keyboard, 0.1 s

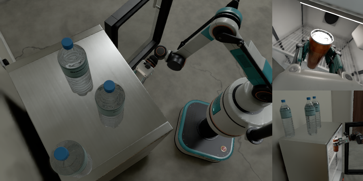R 57 1145 512, -65 34 -68, -72 0 69, 58. Camera 1995, 7 92 39, 100 -8 0

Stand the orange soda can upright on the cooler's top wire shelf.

> a14 f8 s10 x8
